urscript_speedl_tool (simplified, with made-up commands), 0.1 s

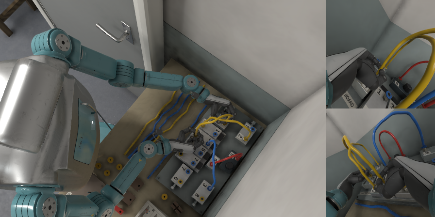R 126 1315 257, 62 27 74, 77 0 -64, 0, tips 18 36 106, 19 54 107, 6 45 62. L 242 1313 284, 26 24 -94, -96 0 -27, 0, tips 18 -37 105, 19 -54 107, 6 -45 63. Base. Camera 1406, -1 97 26, 100 1 0

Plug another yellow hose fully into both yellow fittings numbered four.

right: speedl(in_tool([0.000, 0.000, 0.000, 0.00, 0.00, 0.00]), a=5)
right: rq_move(255)
right: set_thumb([-0.010, -0.100, 0.030])
right: set_index([-0.020, 0.100, 0.030])
right: set_middle([0.000, -0.010, 0.052])
left: speedl(in_tool([0.000, 0.000, 0.000, 0.00, 0.00, 0.00]), a=5)
left: rq_move(255)
left: set_thumb([-0.010, 0.160, 0.080])
left: set_index([-0.020, -0.160, 0.080])
left: set_middle([0.000, -0.020, 0.022])
set_base([0.000, 0.000, 0.00])
